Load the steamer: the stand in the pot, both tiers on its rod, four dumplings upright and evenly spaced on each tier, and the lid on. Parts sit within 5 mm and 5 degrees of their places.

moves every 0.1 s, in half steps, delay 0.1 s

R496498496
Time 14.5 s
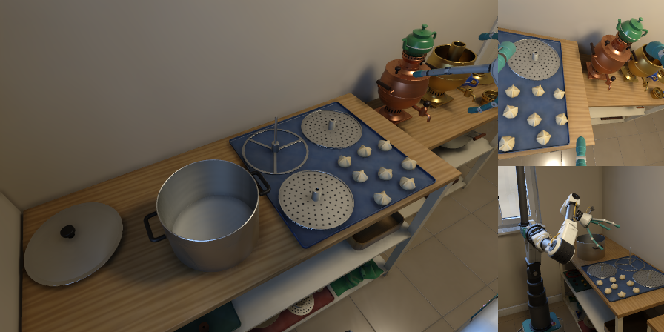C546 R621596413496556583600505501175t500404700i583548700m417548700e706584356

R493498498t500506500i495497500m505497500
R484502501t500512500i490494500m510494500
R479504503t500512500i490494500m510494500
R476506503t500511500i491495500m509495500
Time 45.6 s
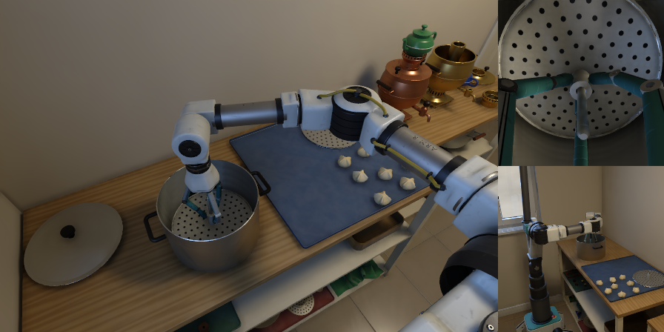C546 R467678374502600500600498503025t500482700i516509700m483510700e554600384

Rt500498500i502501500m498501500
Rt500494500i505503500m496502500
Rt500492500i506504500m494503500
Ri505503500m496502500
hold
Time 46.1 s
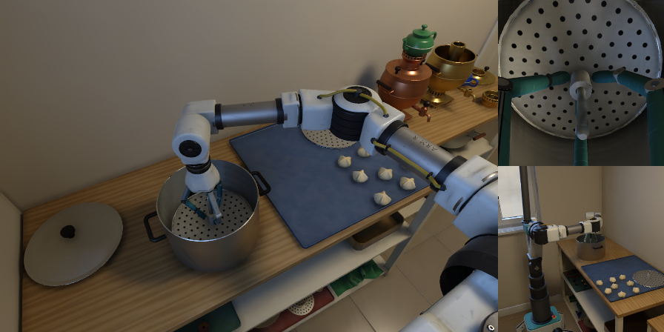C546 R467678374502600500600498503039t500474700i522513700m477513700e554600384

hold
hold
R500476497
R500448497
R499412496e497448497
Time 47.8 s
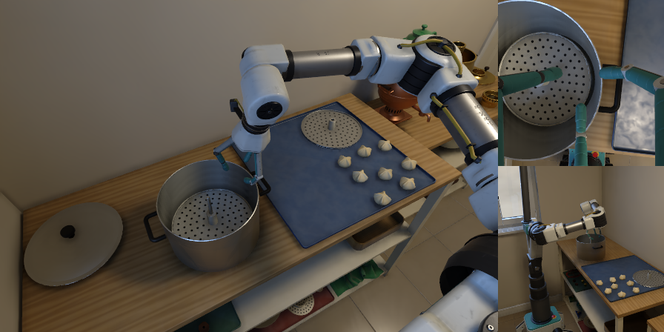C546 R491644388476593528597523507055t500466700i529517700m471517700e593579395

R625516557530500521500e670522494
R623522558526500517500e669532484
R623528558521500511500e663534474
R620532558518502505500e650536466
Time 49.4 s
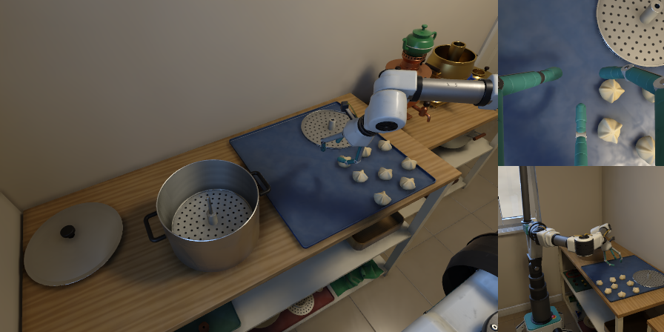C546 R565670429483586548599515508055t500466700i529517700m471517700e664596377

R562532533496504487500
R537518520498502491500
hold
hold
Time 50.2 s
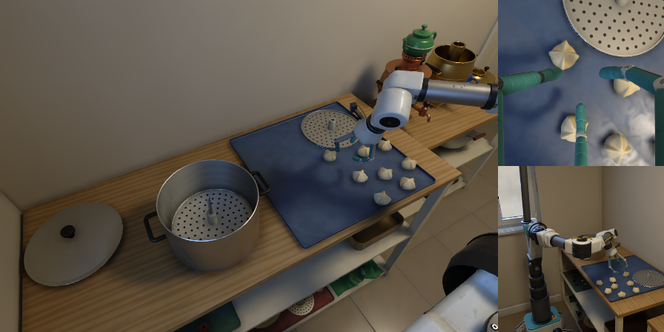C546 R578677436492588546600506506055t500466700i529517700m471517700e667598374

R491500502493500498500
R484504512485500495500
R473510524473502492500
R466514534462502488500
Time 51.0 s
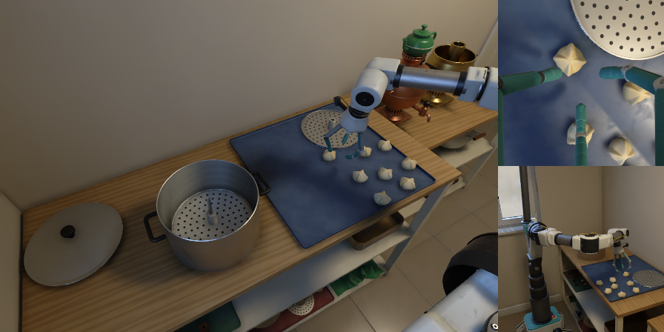C546 R573681441499597523600500504055t500466700i529517700m471517700e652596385

R466542531464500490500
R474554521475502493500
R485552511486502497500
R494544503
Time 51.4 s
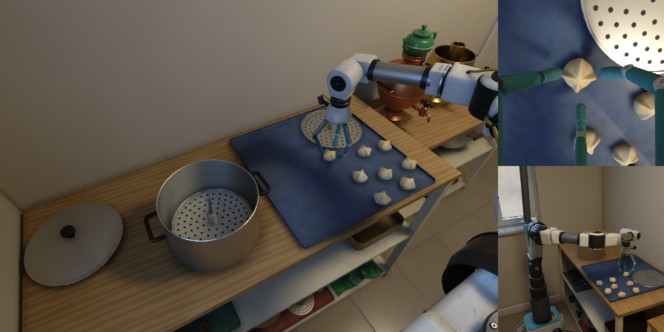C546 R567688446505600501600495504055t500466700i529517700m471517700e635599393

R499528499
hold
hold
hold
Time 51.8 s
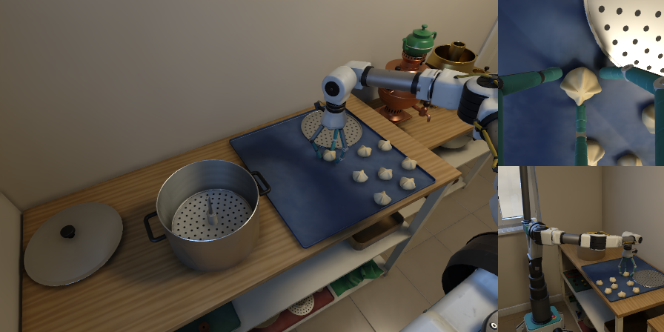C546 R567693446506600498600494504055t500466700i529517700m471517700e632602394

hold
Rt500503500i497499500m503498500
Rt500506500i495498500m505497500
Ri495497500m505497500
Rt500506500i496497500m505497500
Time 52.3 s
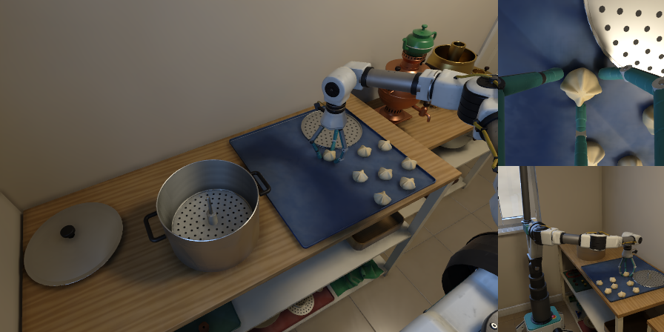C546 R566694446506600498600494504049t500469700i527516700m473515700e632602394

Rt500506500i496497500m505497500
Rt500502499i497498499m503498499
Rt500506498i492495497m508495497
hold
R499494499i493496498
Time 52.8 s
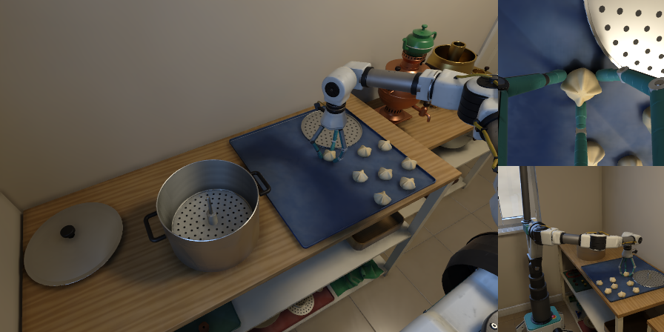C546 R567694446506600498600494504042t500473700i524514699m477513700e632602394

R499472499m507497498
R497446497
R489412488503498503500
R480392475505498506500
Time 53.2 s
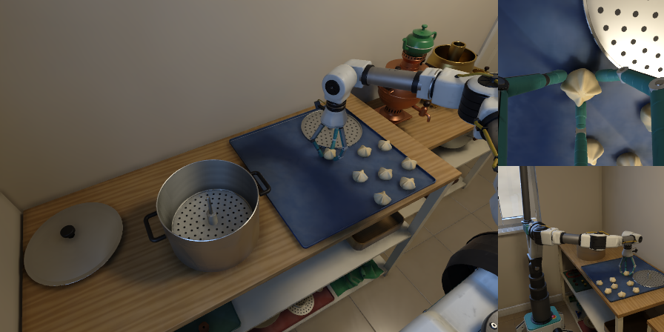C546 R566691447506600498600494504041t500473699i523514699m477513699e632601394

R458390451514500512500
R438402429519500518500e542464484
R421418413524500524500e543470482
R412428404526500528500e540474482
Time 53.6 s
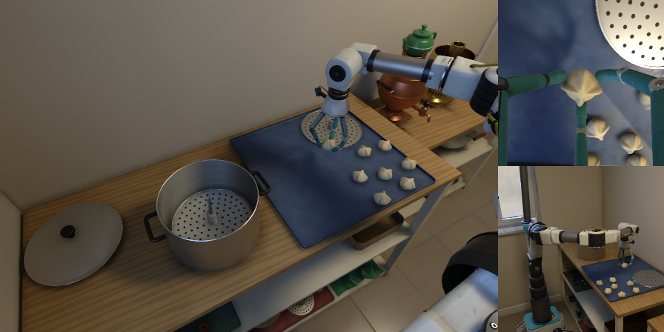C546 R561675441500600505600499504041t500473699i523514699m477514699e637595392

R410434401527498530500
R408434399527498530500
R408436399527498530500
R408436399527500530500
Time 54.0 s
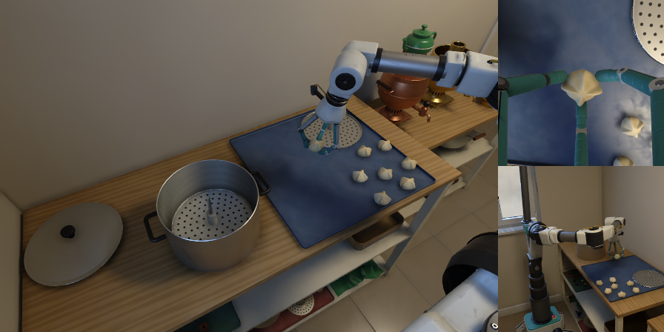C546 R546664428485597520599514506040t500473699i523514699m478514699e642591390

R408438399526500528500
R407440398524500527500e471472507
R403444399519498521500i494495499m505496499
R401450401513498515500
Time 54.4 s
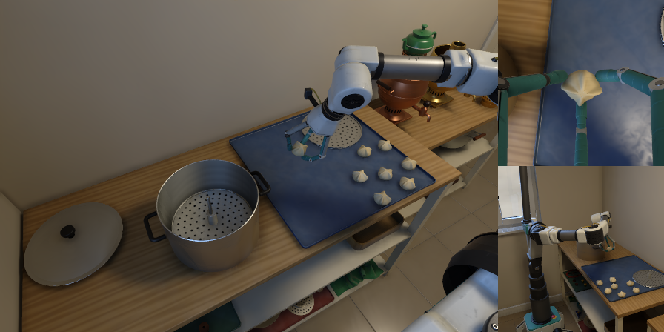C546 R530654413471590534596528509040t500474699i523514699m478513699e640587390

R398456400503500503500
R394462402495500494500
R393470403484500482500e345454514
R395480409476500473500e334462505
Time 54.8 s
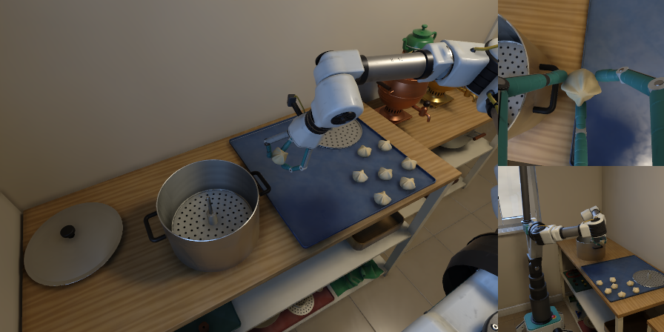C546 R512646396468587536595530510040t500474699i523514700m477513699e616579395

R403488418470502467500
R411494427468502465500
R420500433466500463500
R422502436466500463500
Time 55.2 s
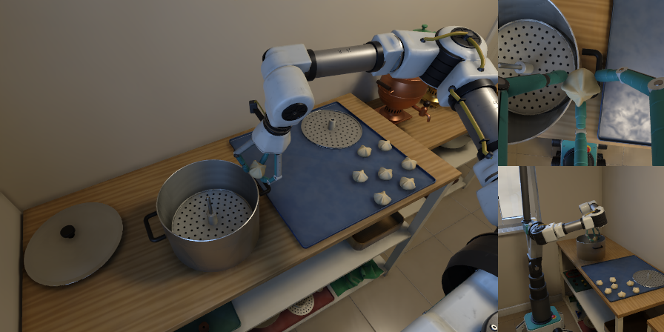C546 R499645384482595524598517506040t500474699i523513700m477513699e596575394

R425502438466500466500
R429502443468502467500
R441502453474502472500
R456502464481500479500
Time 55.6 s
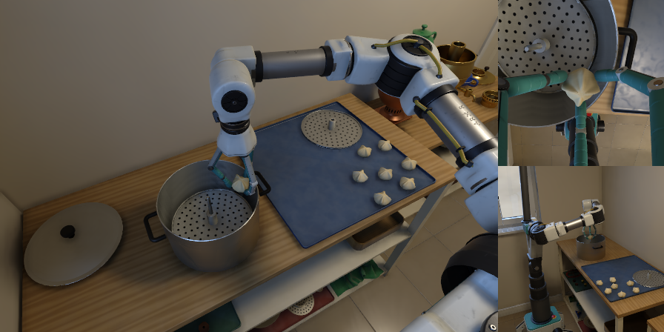C546 R488646374502600505600498504040t500474699i523513699m477513699e574577390

R473500476489500488500
hold
hold
Ri494497498m507496498
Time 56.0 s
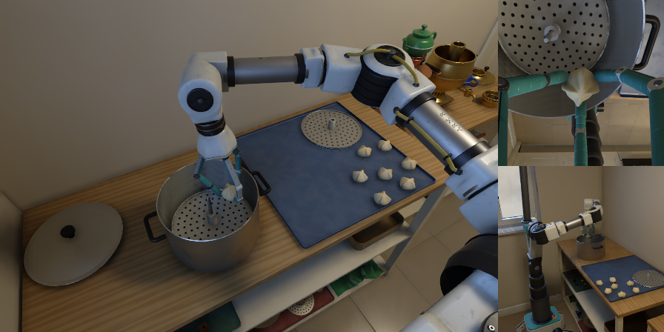C546 R483646369511599497599489505040t500474699i523513699m477513699e563579386

hold
hold
R500522497
R500550497
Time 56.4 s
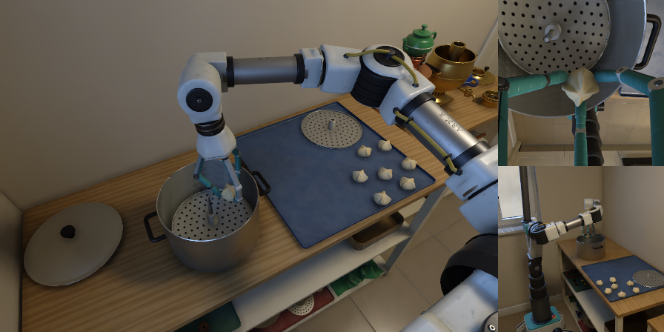C546 R483646369511599497599489505039t500474699i523513699m477513699e563580386

R500588497499500499500
R500614497
R500628497
R499628496
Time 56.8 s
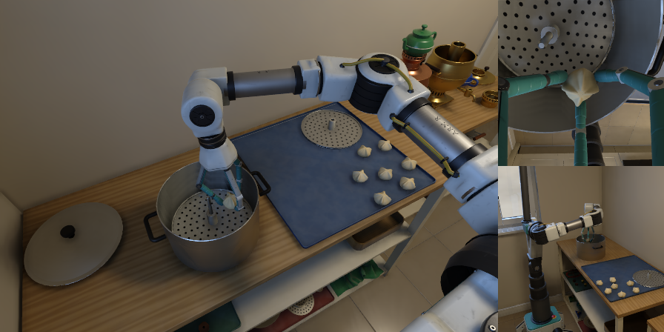C546 R483658369512599496599488505039t500474699i523513699m477513699e563586387

R499608496
R499584496
R500560497
R500546497t500503499i495498499m505498499
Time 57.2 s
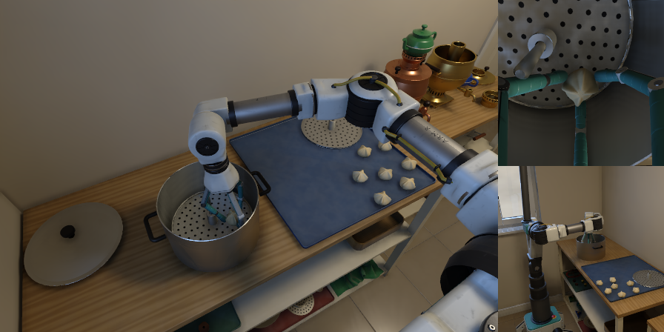C546 R483676369512599496599488505039t500474699i523513699m477513699e562595388

R500528497t500501500i498499500m502499500
Rt500499500i501500500m499500500
Rt500499500i501500500m499501500
Rt500498500i502501500m498501500
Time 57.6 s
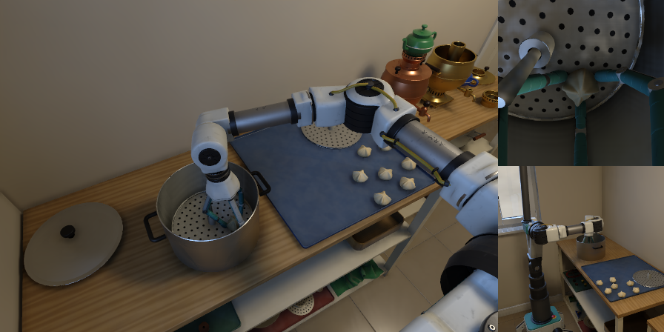C546 R483682369512599496599488505041t500473699i523513700m477513700e562599388

Rt500497500i502501500m498501500
Rt500496500i503502500m497502500
Ri503502500
hold
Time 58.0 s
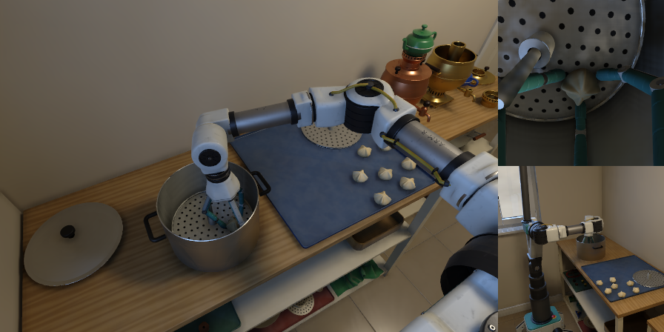C546 R483682368512599496599488505047t500470699i526515700m474515700e562599388

Rt500499500m499501500
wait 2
R499474499
R499446499
R499410499
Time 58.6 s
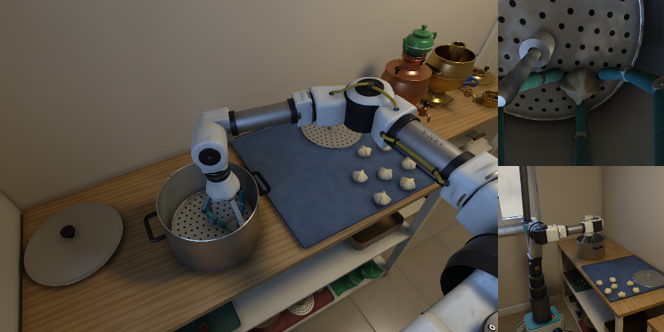C546 R483679369512599496599488505052t500468699i528516700m472516700e562597388

R499384496e502434496
R500366497e506426495
R506360497503500500500t500498500i502501500m499501500
R524366505508500506500
